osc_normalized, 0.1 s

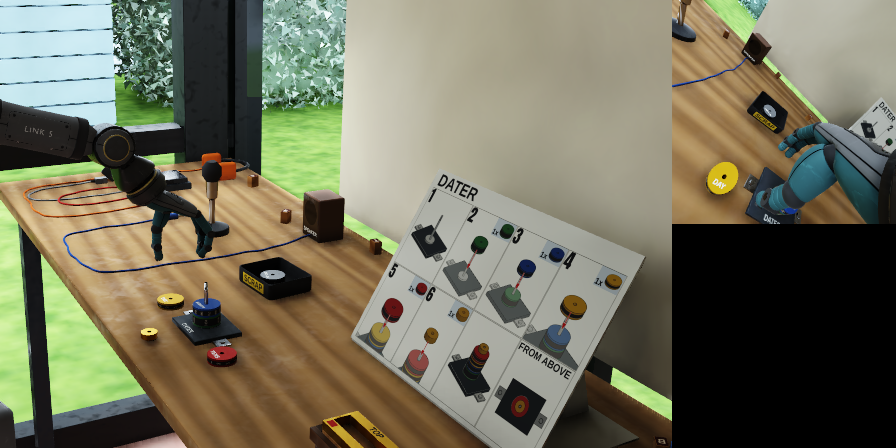R 475 -97 907, 1 0 -100, 92 -39 1, 56, tips 12 5 105, 20 73 106, 5 73 105. Base. Camera -360 -1284 1459, 67 67 -33, 71 -70 4

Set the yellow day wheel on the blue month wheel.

[0.003, 0.031, -0.082, 0.000, 0.000, 0.000, -0.39, 0.000, 0.000, 0.000, 0.000, 0.000, 0.000, 0.000, 0.000, 0.000, 0.000, 0.000, 0.000]
